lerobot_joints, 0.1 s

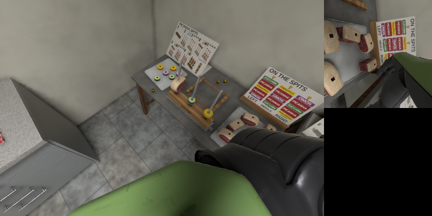R joints -56 60 104 -72 76, 90 -565 246, -56 -35 -75, 66 -74 -13, 70, tips 15 4 125, 21 90 125, 4 89 125, -12 90 121. Torso joints 936. Base. Camera 111 -27 954, 46 -20 -87, -40 -92 0
{"j1.pos": -55.8, "j2.pos": 59.8, "j3.pos": 104.5, "j4.pos": -72.1, "j5.pos": 76.5, "grip.pos": 73, "thumb_x.pos": 14.9, "thumb_y.pos": 4.1, "thumb_z.pos": 124.6, "index_x.pos": 21.0, "index_y.pos": 89.6, "index_z.pos": 124.9, "middle_x.pos": 3.7, "middle_y.pos": 88.8, "middle_z.pos": 125.5, "ring_x.pos": -12.4, "ring_y.pos": 89.6, "ring_z.pos": 121.3, "t1.pos": 935.5, "forward.pos": 0.0, "left.pos": 0.0, "turn_left.pos": 0.0}

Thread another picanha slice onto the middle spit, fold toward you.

{"j1.pos": -56.1, "j2.pos": 60.3, "j3.pos": 104.7, "j4.pos": -72.2, "j5.pos": 76.9, "grip.pos": 74, "thumb_x.pos": 15.4, "thumb_y.pos": 4.2, "thumb_z.pos": 124.6, "index_x.pos": 21.0, "index_y.pos": 89.7, "index_z.pos": 124.9, "middle_x.pos": 3.7, "middle_y.pos": 89.0, "middle_z.pos": 125.5, "ring_x.pos": -12.3, "ring_y.pos": 89.4, "ring_z.pos": 121.1, "t1.pos": 926.7, "forward.pos": 0.0, "left.pos": 0.0, "turn_left.pos": 0.0}
